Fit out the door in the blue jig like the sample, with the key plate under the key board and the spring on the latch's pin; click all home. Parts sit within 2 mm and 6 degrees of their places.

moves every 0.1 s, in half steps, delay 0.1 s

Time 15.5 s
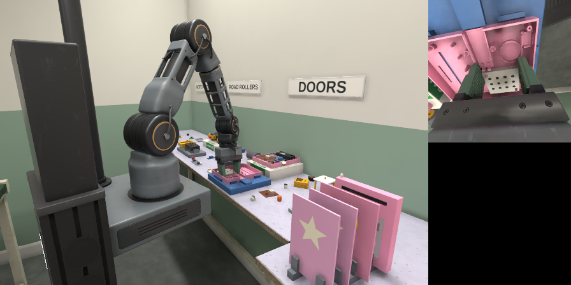C513 R509590479503600494411500455057e479467448

R500502500500500503505
hold
R500504500500500500500
R500504500
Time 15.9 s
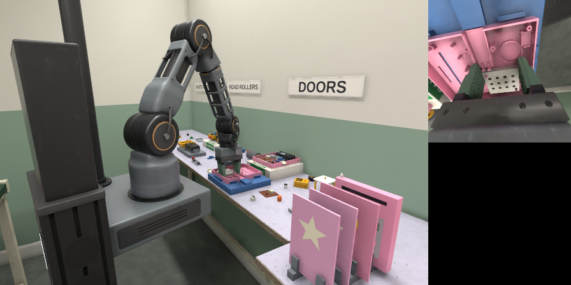C513 R509590479502600494411499455062e479467448

hold
R500496500
R500482500
R502464499
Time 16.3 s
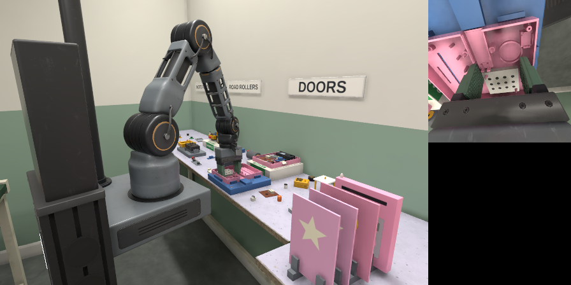C513 R509590479502600494411499455062e479466447

R509450498500498500500
R523448499500494500500
R550462500501488502500
R578480499501480502463
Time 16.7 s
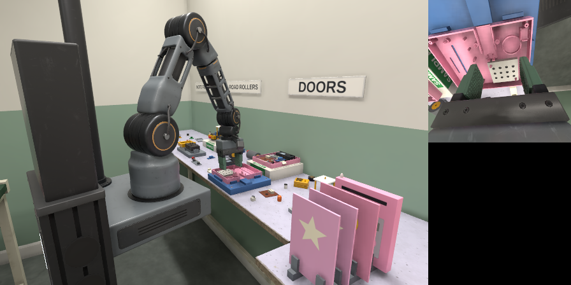C513 R512580478503600494412500452062e476463442

R605492497501472502500
R619498498501468502500
R626500497503468500500
R628500499503466500500
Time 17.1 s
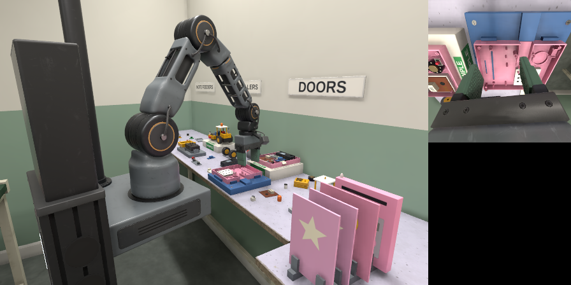C513 R531578478502600496422499438060e484467442

R628498499503466500500
R628500499501466502500
R626500497501466502500
R621500497501468502500
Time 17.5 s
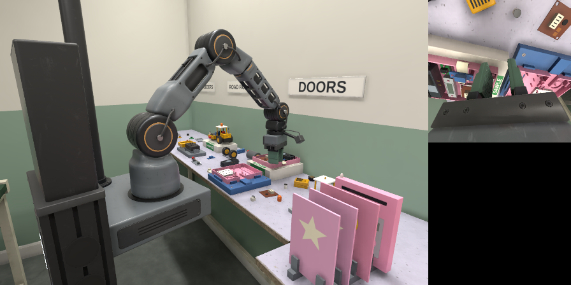C513 R558578478501600498439500421025e499477443

R611500498501472502500
R597502499501474502500
R575512499502480499500
R551524498502486499500
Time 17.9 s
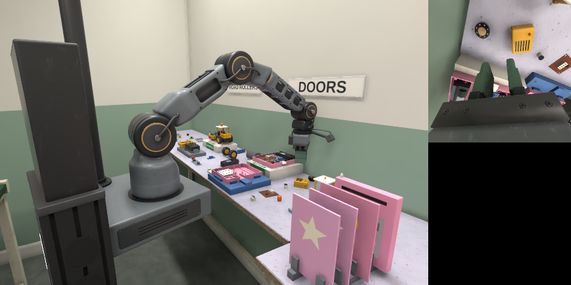C513 R583578477499600500459500409025e514495444

R527534501
R510540502
R501534502
R498522501
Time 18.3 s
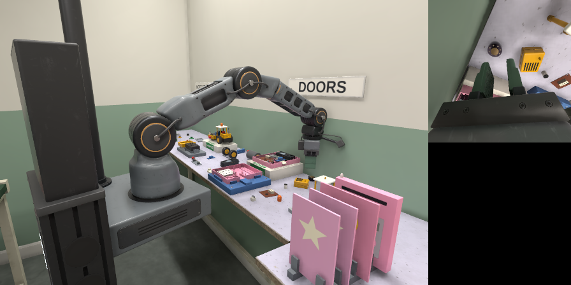C513 R588586477500600500463500407025e517502445

R498510501
hold
R500502500
hold
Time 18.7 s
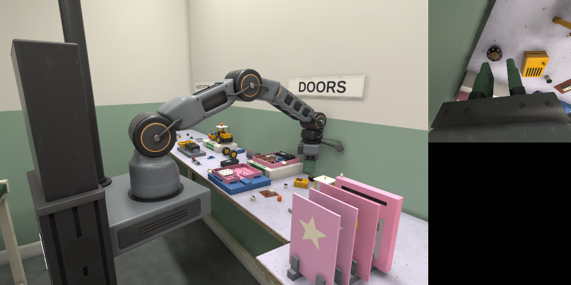C513 R588588477500600500463500407025e517502445

hold
R500502503
R501508504
R502514509
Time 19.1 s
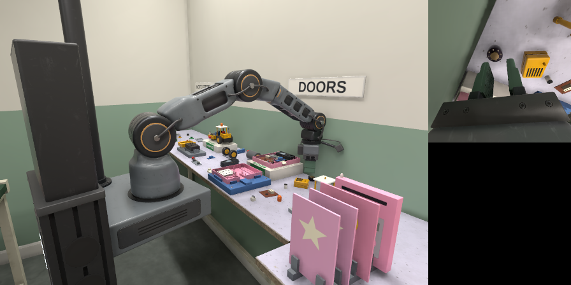C513 R588589478500600500463500407025e518503445

R502516509
R501518507
R500520503
R501518502
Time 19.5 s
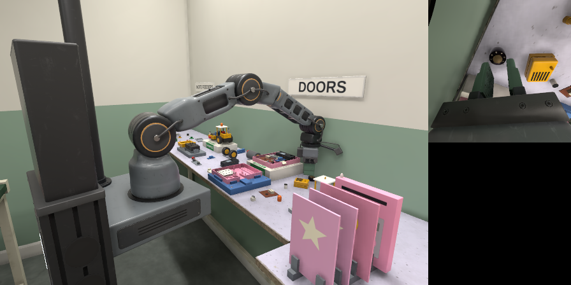C513 R588592479500600500463500407025e518505446

R501516502
R500512500
R500508500
R500504500
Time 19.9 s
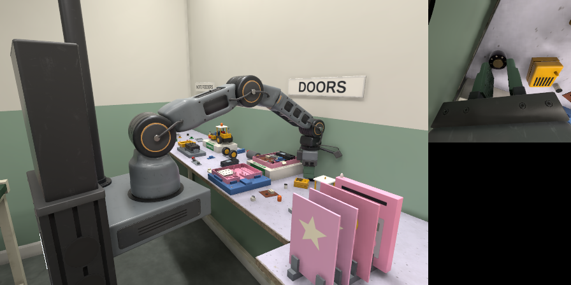C513 R588595479500600501463501407025e519507446

hold
hold
R502500499498498501482
hold
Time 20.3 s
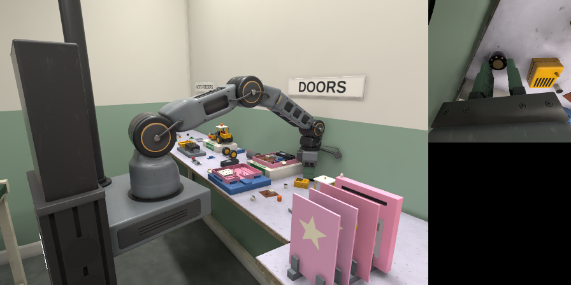C513 R588595479500600500463500407025e519507447

hold
R501500502
hold
hold
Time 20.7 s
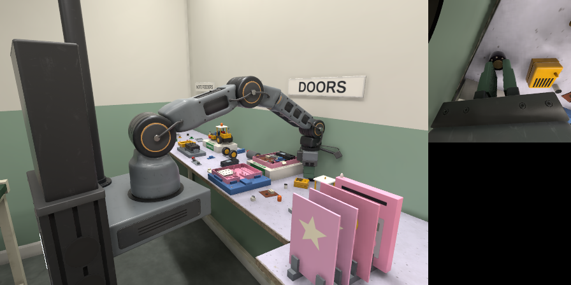C513 R588595479500600500464500407014e519507447

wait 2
R501484502
R500466500
R501440502
R497428500500502500500
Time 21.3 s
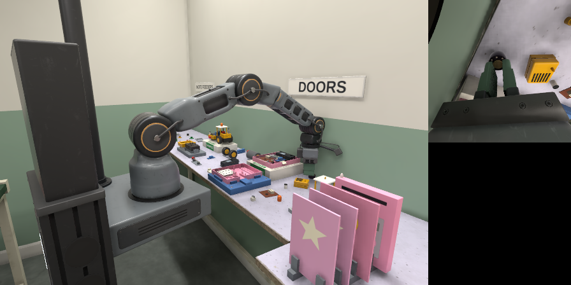C513 R588589479500600500464500407014e518504446

R486428499500506500500
R466436497500510500500
R434458496500516500500
R403480494500524500500
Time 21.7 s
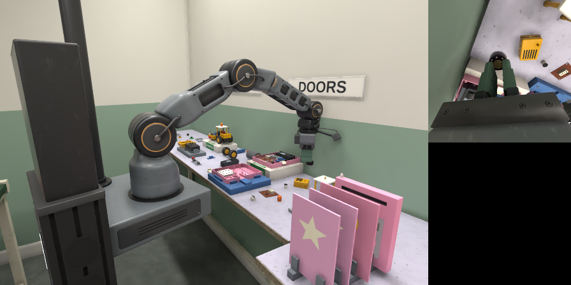C513 R581576479500600500457500410014e511491444

R380494492501530502500
R369498491500532503500
R363500490500534503500
R362502492500536500500
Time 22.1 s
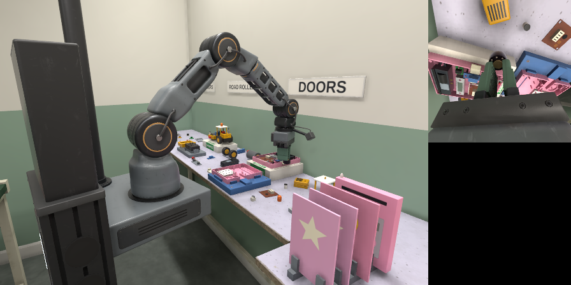C513 R555575477500600500438500422014e496474442

R362502492500536500500
R363502490500534503500
R369500491500534503500
R376502493501532502500
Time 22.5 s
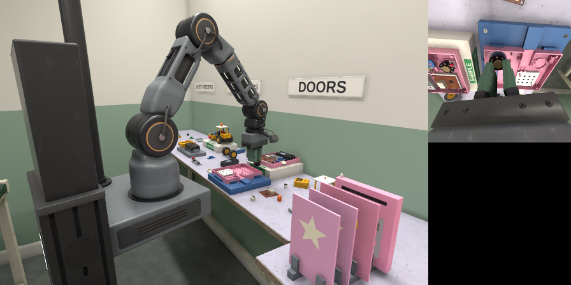C513 R526575475500600500420500440014e480463438

R393504494501528502500
R411510494500522503500
R442520497498516501500
R467530499500510500500
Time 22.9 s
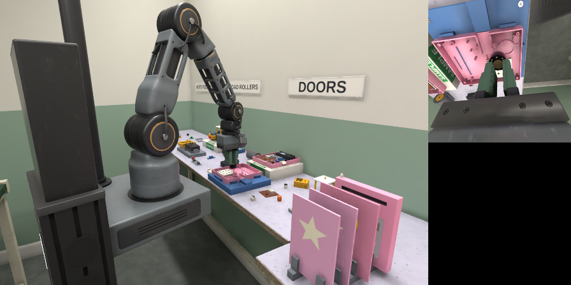C513 R507577473500600500411500454014e472460436

R487530500
R496524501
R501512502
hold
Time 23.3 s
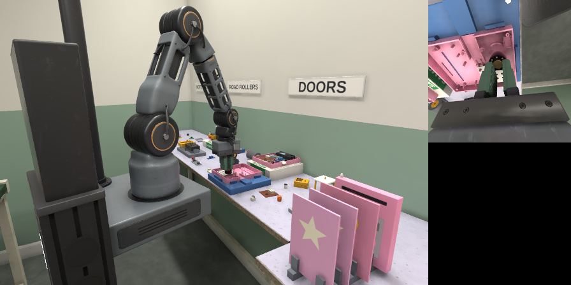C513 R506582474500600500410500456014e474461439

hold
hold
R500502500
R502506499
R502510499500498500500
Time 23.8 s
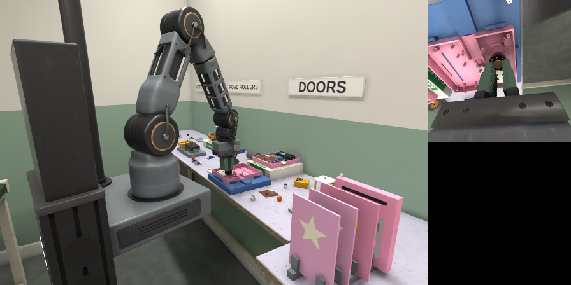C513 R506583473500600500410500456014e474461439

R503510500
R500512500
R500512500
R500512500
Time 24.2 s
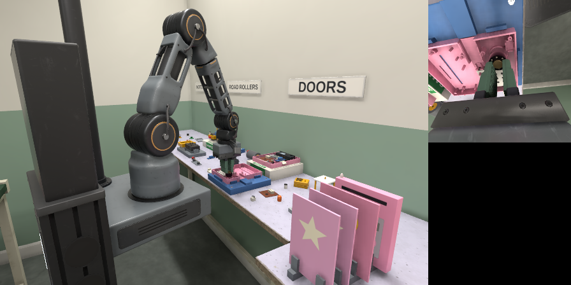C513 R506585473500600500411500455014e476463441

R500512500
R500512500
R500508500
R500506500
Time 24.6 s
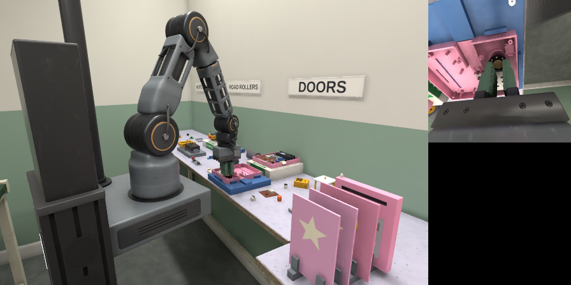C513 R506587473500600500411500455014e477464442

R500502500
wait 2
R500500500500500500510
R500500500500500500505
hold
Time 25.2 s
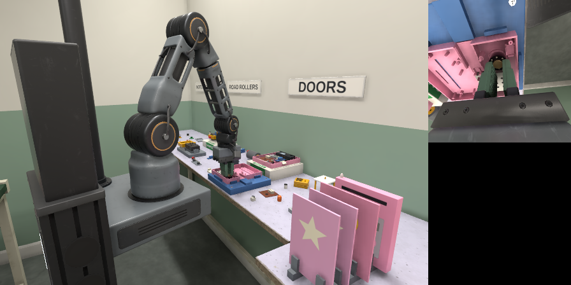C513 R506588473500600500411500455014e477464442

hold
R500494500
R500480500
R503464510
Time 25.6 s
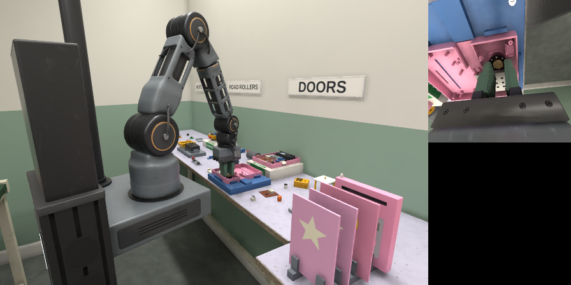C513 R506587473500600500411500455019e476463441

R514456535
R526462567500500500506
R536478598
R543492616
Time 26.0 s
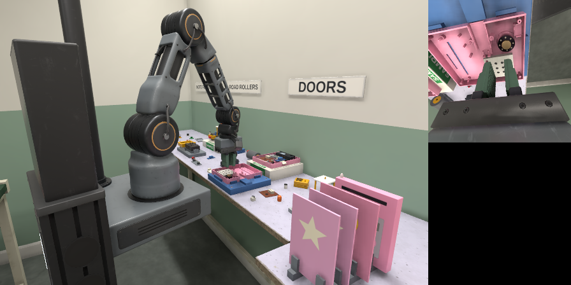C513 R510579483500600500411500455019e476464444

R545500621
R543504616
R537510602
R530520579
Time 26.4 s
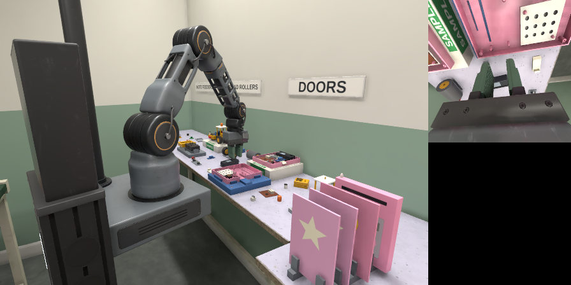C513 R519579508500600500411499455025e482474457

R518534545
R507540518
R503534503
R500522500
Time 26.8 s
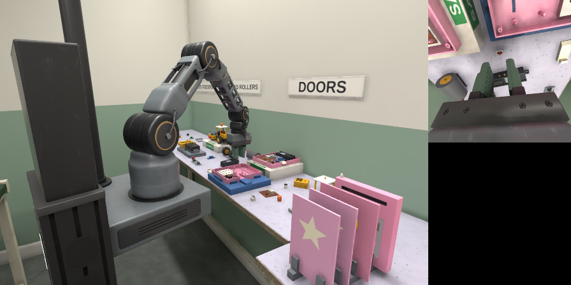C513 R522586516499600500411499455025e485481463

R500510500
R499504498
hold
hold
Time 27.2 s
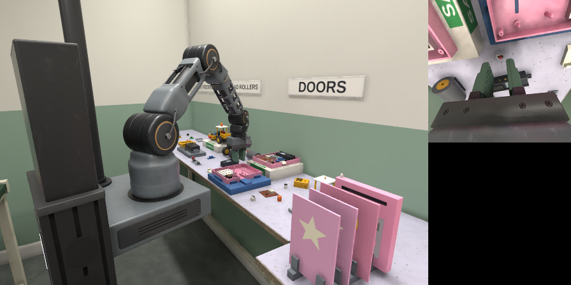C513 R522588516500600500411500455025e486481464

R500506500
R498512501
R497520503
R495524504500498500500
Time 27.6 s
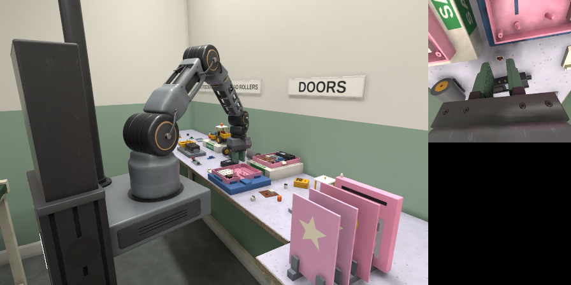C513 R522590516500600500411500455025e486482464

R496526501
R499524498
R500516500
R501510502
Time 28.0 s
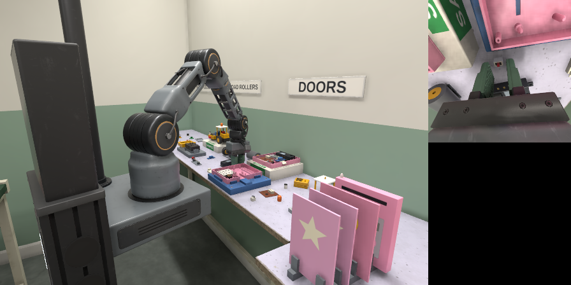C513 R521594516500600500411500454025e487485466

R500506500
hold
hold
R500500500500500500483
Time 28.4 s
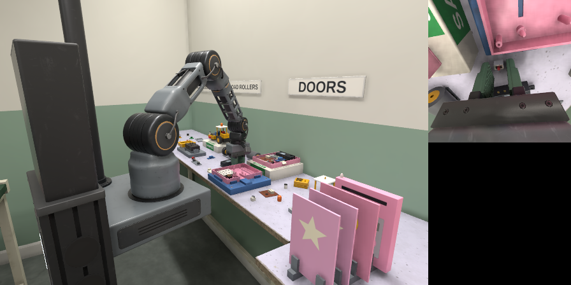C513 R521596516500600500411500454025e487485467

hold
hold
hold
hold
hold
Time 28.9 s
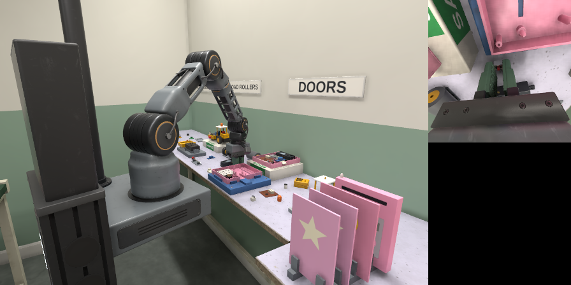C513 R521596516500600500411500454013e487485467

hold
R500500500500500500495
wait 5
R500484500
R500466500
R499448498
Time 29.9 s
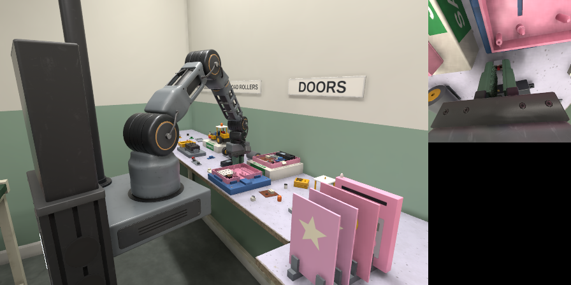C513 R521593516500600500411500454013e486484465

R499436496500498500500
R494432484498488501500
R489436465498472501500
R477456433500444500500
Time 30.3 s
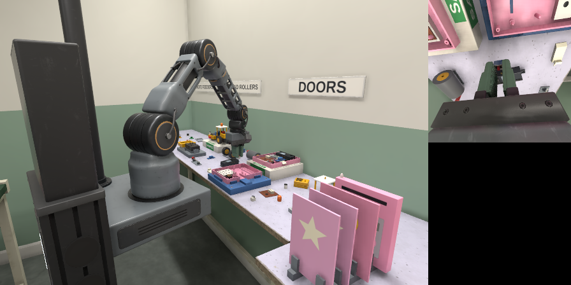C513 R520579513499600500416499446013e482475459

R467478402500418500500
R461492383498404501500
R460498379497398500500
R459502377499396498500
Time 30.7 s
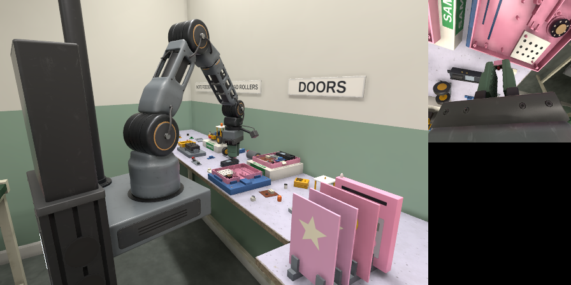C513 R512576491500600500466500406013e476464445

R459504380500398500500
R462506391498408501500
R468512407497422500500
R480522436497446500500
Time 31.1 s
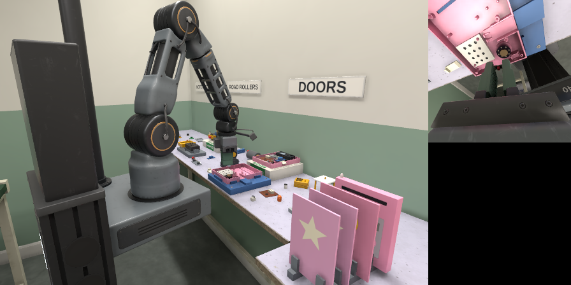C513 R504577468500600500531500405013e469458432

R489532465498468501500
R497530487
R499522496500496500500
R500510500
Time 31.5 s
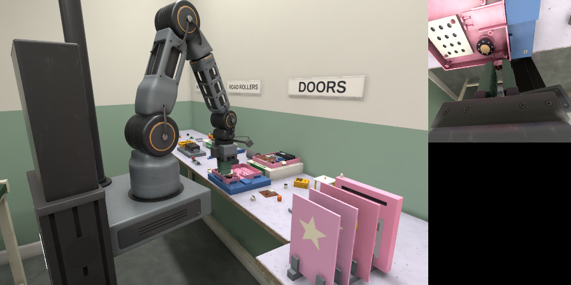C513 R503583463500600500544500410013e472459434

hold
hold
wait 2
R501504502
R501508502
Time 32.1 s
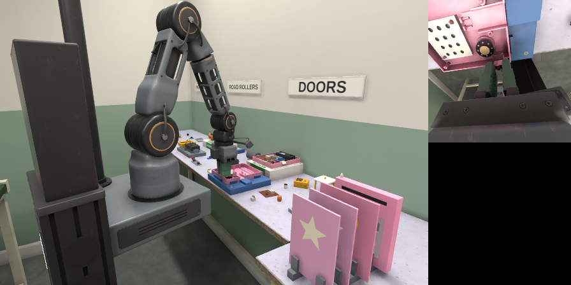C513 R503583463500600500544500410013e472460434

R501510502
R500510500
R499510498
R500510500
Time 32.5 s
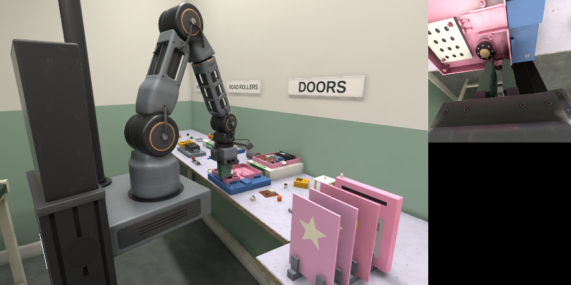C513 R503585464500600500544500410013e474460436

R500506500
R500504500
hold
hold
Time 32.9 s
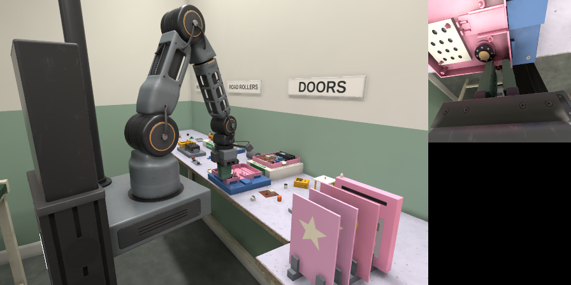C513 R503586464500600500544500410013e475461437

hold
R502500499500500500510
R502500499500500500505
R500500500
hold
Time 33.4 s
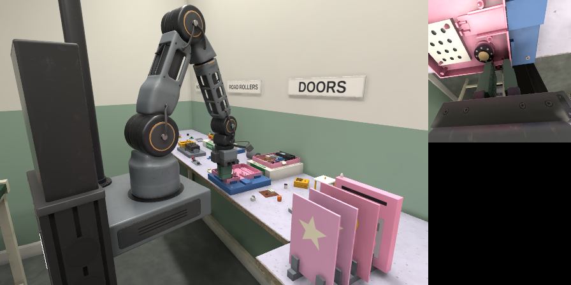C513 R503587463500600500544500410020e475461437

R500492500
R500478500
R509466492500502500500
R523460481
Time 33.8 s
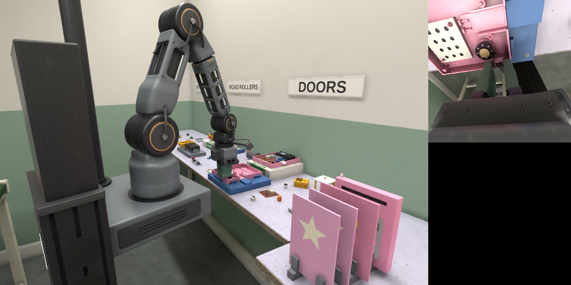C513 R504583463500600500544500410018e472459434

R547468463500504500512
R570484443500508500500
R587496429500510500500
R596500421499510498500
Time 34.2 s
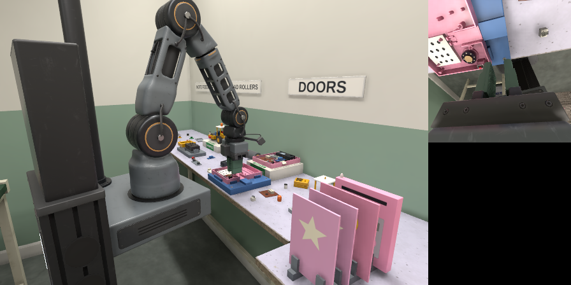C513 R517578452499600501540501408020e474459428

R599500419499510498500
R600500417499510498500
R602500419499510498500
R600500420497510500500
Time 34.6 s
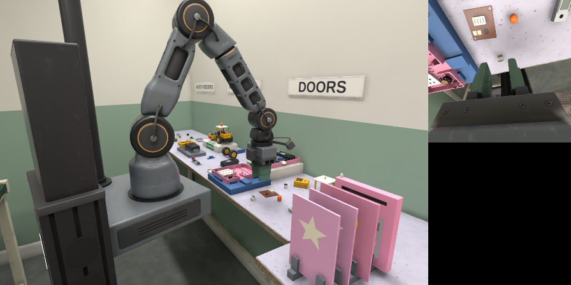C513 R537578436500600501533501406030e485462423

R594502423497510500500
R587502429500508500500
R571508442500506500500
R552518459499506498500
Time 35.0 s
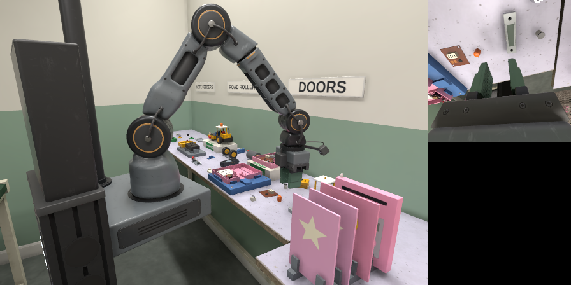C513 R555579421499600501528501404030e496468417

R532532476
R515542490
R506540498
R500530500
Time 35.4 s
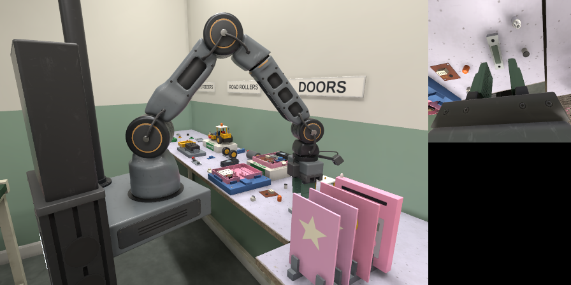C513 R559586418500600500526500403030e502473416

R498518501
hold
R500502500
hold
